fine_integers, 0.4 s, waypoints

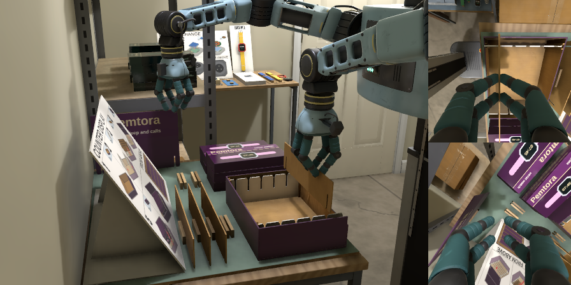R 580 -280 219, 0 1 -100, -62 78 0, 15, tips 19 -16 131, 19 15 130, -19 15 131, -19 -15 131. L 341 106 159, 0 0 -100, 100 -2 0, 0, tips 19 6 130, 19 -7 131, -19 -7 130, -19 6 130. Base. Camera 750 890 525, -22 -92 -34, -97 24 -2
57966,-28001,21877,-10313,29651,85,1468,1857,-1569,13102,1857,1518,13048,-1857,1509,13072,-1857,-1536,13074,34109,10588,15931,22409,21948,-11,0,1857,602,13038,1857,-705,13077,-1857,-673,13048,-1857,647,13031,0,0,0

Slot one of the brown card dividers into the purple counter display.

62478,-34041,23995,-427,31375,-43,1486,1857,-1555,13105,1857,1510,13053,-1857,1596,13076,-1857,-1542,13069,34080,10580,15944,22427,21952,-59,48,1857,-459,12568,1857,986,12173,-1857,860,12213,-1857,-799,12284,-17,7,0
